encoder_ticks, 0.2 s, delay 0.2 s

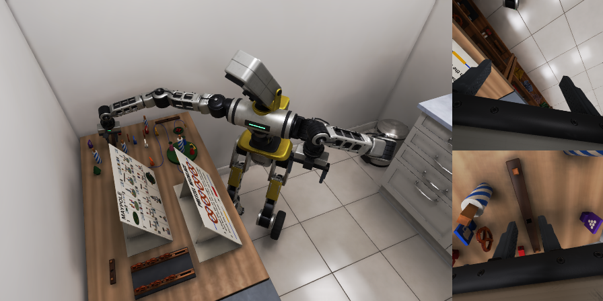R joints 70 86 -81 40 -91 76 -89, 262 -775 64, -3 -17 -98, 70 -71 10, 34. L joints 132 66 -93 121 124 -110 61, 299 260 314, 0 0 -100, 0 100 0, 110. Torso joints 344. Base. Camera 1042 267 1147, -64 -29 -72, -41 91 -1
2844,3031,1125,2508,1017,2912,1034,34,3554,2793,986,3421,3464,794,2742,110,344,0,0,2048

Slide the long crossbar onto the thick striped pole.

2785,2994,1103,2439,1085,2855,997,34,3554,2793,986,3420,3463,794,2742,110,344,0,0,2048
